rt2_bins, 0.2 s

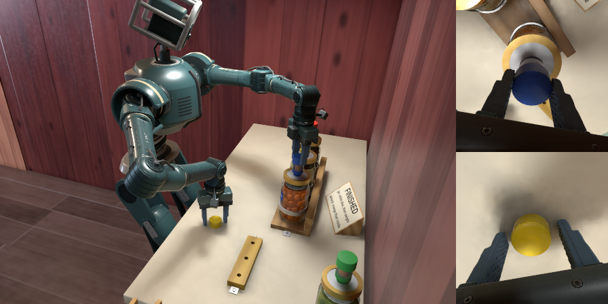R 298 -205 18, 1 0 -100, -83 -55 -1, 60. L 542 -79 249, 1 -1 -100, 63 -77 1, 42. Base. Camera 653 -1095 791, -29 83 -47, 94 34 2

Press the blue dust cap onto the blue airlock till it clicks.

0 128 128 128 128 128 128 115 128 129 127 128 128 128 179 128 128 128
